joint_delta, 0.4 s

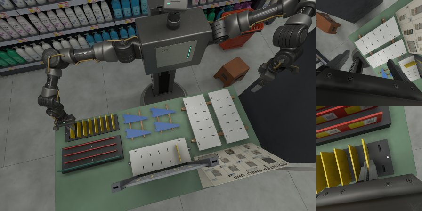R joints 101 104 -129 81 -41 9 -109, 290 -752 30, 38 0 -93, 0 -100 0, 3. L joints 158 50 -135 126 -78 38 -161, 381 379 378, 0 0 -100, 71 -70 0, 110. Torso joints 696. Base. Camera 667 -220 1109, -35 8 -93, 23 97 -1

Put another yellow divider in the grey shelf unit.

R482541731597290442528497 L500499500498499502499500 T499 B500500500
